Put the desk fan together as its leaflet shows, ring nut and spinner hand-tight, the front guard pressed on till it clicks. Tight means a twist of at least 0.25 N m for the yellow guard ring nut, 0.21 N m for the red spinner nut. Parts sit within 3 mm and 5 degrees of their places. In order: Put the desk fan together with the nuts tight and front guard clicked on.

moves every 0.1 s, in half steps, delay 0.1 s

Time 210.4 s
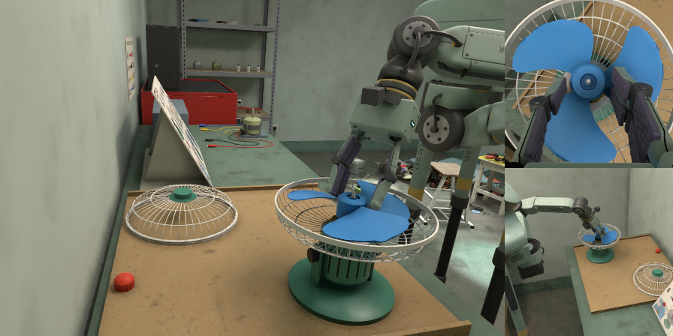C519 R540550374466587463426500567054e648508377

R500498498
hold
hold
hold
R503484507500504498500e497508494
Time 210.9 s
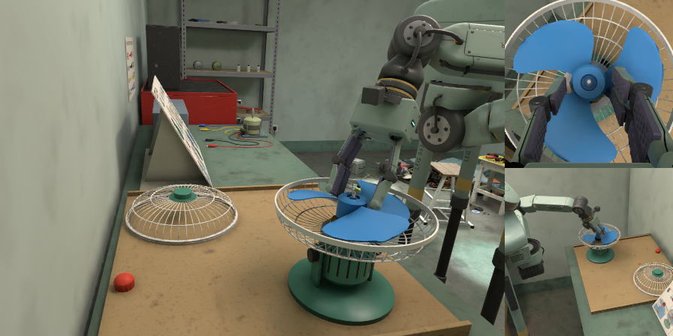C519 R540549374466587463426500567054e649506378

R505468513497510494500e492516489
R491460516492524487500e474500491
R466458516486542480487e451484491
R430458515480564471500e408496476
R403466512477580466500e377502474
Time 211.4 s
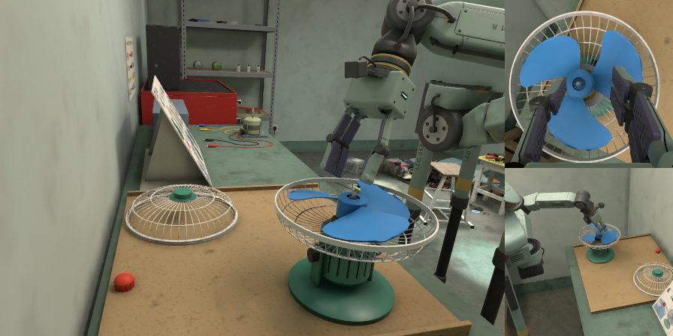C519 R536540377468588465445513582052e643506376

R385480507475588462500e369494486
R381490504473592462500
R380498502475594464500
R380508500475594466500
R385520497476592468500
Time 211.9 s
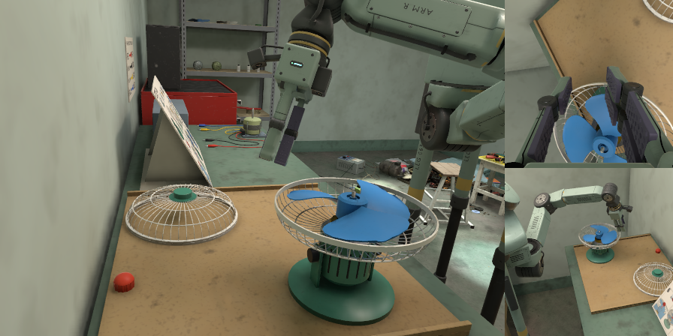C519 R505536379472592471532537587041e609505374

R385528493476594470500
R388540490478596471500
R394552487478596471500
R402564486479594473500
R409574482481594475500
